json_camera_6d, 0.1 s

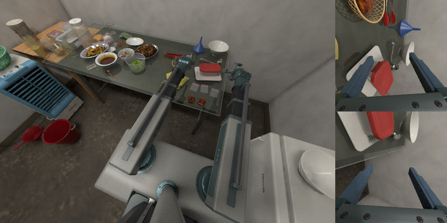R 474 -303 819, 26 -46 85, 27 -81 -53, 80. L 190 -396 872, 37 -43 83, 10 -86 -49, 80. Camera 715, 0 -49 -87
{"right": {"position": [0.474, -0.303, 0.819], "rotation": [-0.927, -0.366, 0.087, 0.269, -0.806, -0.527], "gripper": 0.080}, "left": {"position": [0.190, -0.396, 0.872], "rotation": [-0.925, -0.265, 0.274, 0.101, -0.864, -0.494], "gripper": 0.080}}

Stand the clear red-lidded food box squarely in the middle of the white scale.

{"right": {"position": [0.474, -0.302, 0.814], "rotation": [-0.927, -0.364, 0.084, 0.265, -0.799, -0.540], "gripper": 0.080}, "left": {"position": [0.187, -0.396, 0.867], "rotation": [-0.926, -0.261, 0.271, 0.093, -0.857, -0.507], "gripper": 0.080}}
